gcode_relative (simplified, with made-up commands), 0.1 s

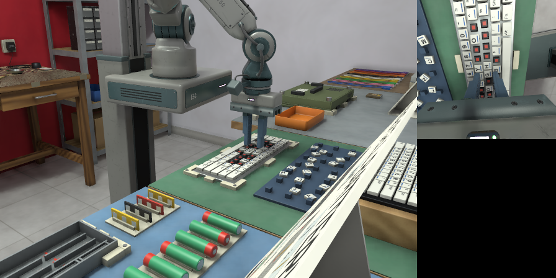R 430 -216 37, 1 0 -100, -99 11 -1, 24. Base. Camera 712 -972 324, -45 83 -33, 88 48 1

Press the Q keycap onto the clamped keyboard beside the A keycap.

G91 G1 X18.1 Y-7.2 Z2.6 A-0.1 B0.0 C4.0 S28.5
